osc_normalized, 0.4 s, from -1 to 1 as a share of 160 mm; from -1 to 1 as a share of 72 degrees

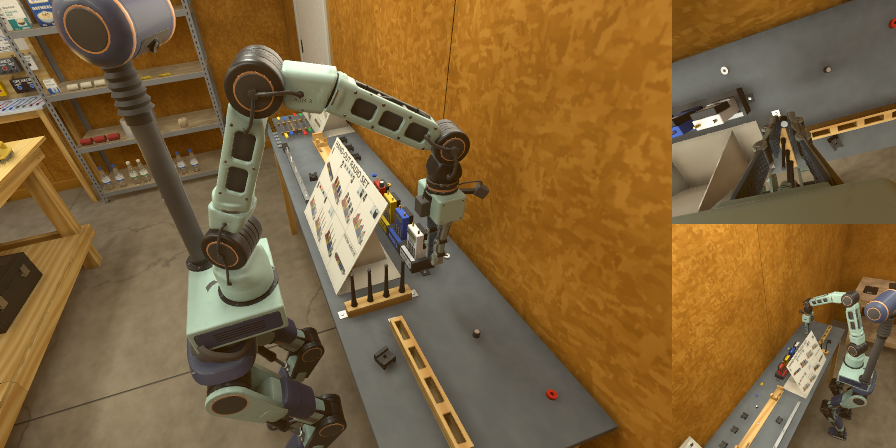R 467 -135 1016, 0 -1 -100, -4 -100 1, 15. Base. Camera 114 -658 1590, 18 77 -61, 95 -30 -9

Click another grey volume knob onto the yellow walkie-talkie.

[0.080, 0.687, 0.079, 0.000, 0.000, 0.000, 1.00, 0.000, 0.000, 0.000]
